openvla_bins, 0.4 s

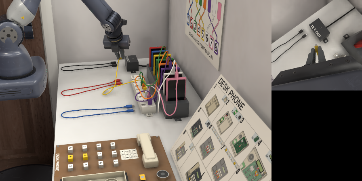R -70 -158 1763, 14 56 81, 98 3 -19, 11. Base. Camera 1535, -1 -90 -44

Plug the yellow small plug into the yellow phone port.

146 116 98 62 114 124 0 128 128 128
